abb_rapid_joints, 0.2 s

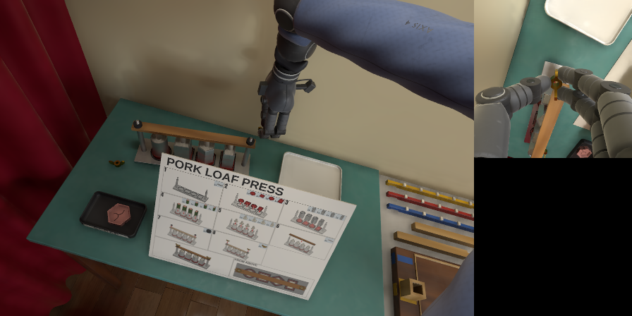R joints 121 37 -123 98 -73 22 -49, 810 -269 1008, 1 1 -100, -96 -28 -1, 7, tips 0 -14 176, 15 14 178, -15 16 178. Torso joints 630. Base. Camera 284 -190 1608, 56 -2 -83, 16 -98 13
MoveAbsJ [120.9,36.9,-122.6,97.6,-73.5,21.9,-49.3], vmax, fine, tool0;
g_MoveTo 6.8;
Set_thumb [0.0,-14.1,176.2];
Set_index [15.2,14.4,177.7];
Set_middle [-15.2,15.9,177.9];
Set_torso [629.6];
Set_base [0.0,0.0,0.0];

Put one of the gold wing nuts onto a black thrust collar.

MoveAbsJ [122.3,35.9,-121.9,99.3,-74.3,23.0,-39.0], vmax, fine, tool0;
g_MoveTo 0.0;
Set_thumb [0.0,-9.2,174.4];
Set_index [15.2,10.9,176.6];
Set_middle [-15.2,11.8,176.4];
